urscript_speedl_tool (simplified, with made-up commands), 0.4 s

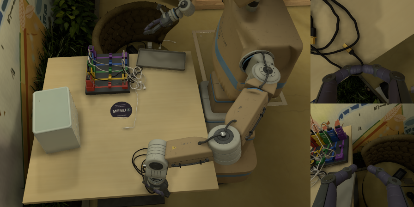R -31 1023 1172, -83 55 -7, 7 24 97, 22, tips 0 -20 146, 0 19 147. L 16 1118 368, 0 100 0, 86 0 -50, 0, tips 0 7 131, 0 -6 131. Base. Camera 1124, 1 82 57, 100 -1 0

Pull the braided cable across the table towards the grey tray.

right: speedl(in_tool([0.000, 0.000, 0.000, 0.00, 0.00, 0.00]), a=5)
right: rq_move(209)
right: set_thumb([0.000, 0.000, 0.000])
right: set_index([0.000, 0.000, 0.000])
left: speedl(in_tool([-0.025, 0.019, -0.004, 0.00, 0.01, 0.29]), a=5)
left: rq_move(254)
left: set_thumb([0.000, 0.000, 0.000])
left: set_index([0.000, 0.000, 0.000])
set_base([0.000, 0.000, 0.000])
